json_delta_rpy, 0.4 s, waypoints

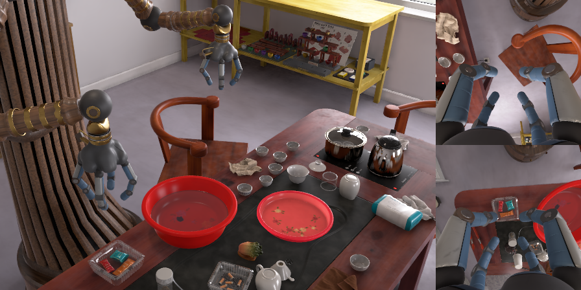R 496 -432 256, 0 0 -100, 92 39 0, 71, tips 0 -46 179, 45 0 179, 0 45 179, -45 0 179. L 494 428 255, 0 0 -100, -92 -39 0, 71, tips 0 46 179, 45 0 179, 0 -45 179, -45 0 179. Base. Camera 1203 -1348 1108, -32 79 -52, 92 38 2

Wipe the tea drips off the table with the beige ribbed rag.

{"right": {"position": {"x": 0.5, "y": -0.5, "z": -0.5}, "thumb": {"thumb_x": 0.0, "thumb_y": -0.2, "thumb_z": 0.1}, "index": {"index_x": 0.2, "index_y": 0.0, "index_z": 0.4}, "middle": {"middle_x": 0.0, "middle_y": 0.2, "middle_z": 0.4}, "ring": {"ring_x": -0.1, "ring_y": 0.0, "ring_z": 0.4}}, "left": {"position": {"x": 0.5, "y": -0.6, "z": 0.1}, "thumb": {"thumb_x": 0.0, "thumb_y": -0.1, "thumb_z": 0.0}, "index": {"index_x": 0.3, "index_y": 0.0, "index_z": 0.1}, "middle": {"middle_x": 0.0, "middle_y": -0.3, "middle_z": 0.1}, "ring": {"ring_x": -0.3, "ring_y": 0.0, "ring_z": 0.1}}, "base": {"forward": 96.8, "left": -10.1, "turn_left": -0.6}}
